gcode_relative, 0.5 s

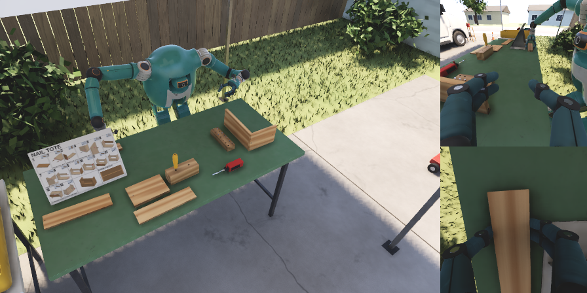R 352 -595 17, 0 15 -99, 100 4 1, 53, tips 0 -39 145, 12 31 146, -12 31 145. L 360 232 205, 22 -94 -25, -98 -22 -4, 50, tips 0 34 146, 12 -33 147, -12 -33 147. Base. Camera 1851 -784 1359, -60 41 -68, 53 85 5

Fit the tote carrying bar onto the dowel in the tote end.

T1 G91 G1 X0.5 Y0.1 Z29.8 A0.0 B0.0 C0.0 S38.5
T2 G91 G1 X0.0 Y0.0 Z0.0 A0.0 B0.0 C0.0 S50.2
